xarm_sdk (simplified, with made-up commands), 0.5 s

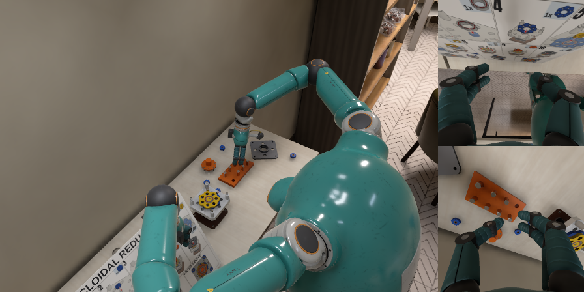R 428 -166 116, 5 12 -99, -59 80 7, 24, tips 0 -21 145, 12 20 147, -12 20 147. L 313 321 219, -1 0 -100, 0 -100 0, 73, tips 0 46 146, 12 -44 147, -12 -45 147. Base. Camera -83 642 1082, 43 -59 -69, -82 -58 -2
right.set_servo_cartesian([428.4, -166.1, 115.8, 176.2, 6.2, -144.2])
right.set_gripper_position(160)
right.move_thumb(0.0, -21.0, 145.0)
right.move_index(11.5, 19.7, 146.6)
right.move_middle(-11.5, 19.9, 146.7)
left.set_servo_cartesian([312.7, 321.3, 218.7, 179.9, 0.8, -0.2])
left.set_gripper_position(494)
left.move_thumb(0.0, 45.9, 145.6)
left.move_index(11.5, -44.2, 147.1)
left.move_middle(-11.5, -44.6, 146.7)
base.move(0.0, 0.0, 0.0)

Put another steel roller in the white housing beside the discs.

right.set_servo_cartesian([428.8, -171.6, 76.2, 176.4, 6.6, -150.1])
right.move_thumb(0.0, -21.1, 145.0)
right.move_index(11.5, 19.9, 146.6)
right.move_middle(-11.5, 20.0, 146.6)
left.set_servo_cartesian([312.9, 321.8, 218.4, 179.9, 0.9, -0.2])
left.set_gripper_position(492)
left.move_thumb(0.0, 45.6, 145.6)
left.move_index(11.5, -44.6, 147.1)
left.move_middle(-11.5, -44.5, 146.8)
base.move(-0.1, 0.2, 0.0)
